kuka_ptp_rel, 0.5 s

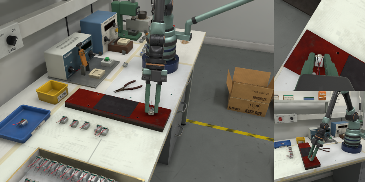R joints -11 24 134 -5 -13, 402 80 44, 45 9 -89, 38 -92 10, 20. Camera 1078 269 578, -79 -28 -55, -34 94 1

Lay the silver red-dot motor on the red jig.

PTP_REL {A1 0.12, A2 -0.58, A3 -0.16, A4 1.01, A5 0.05}
GRIP(38.4)
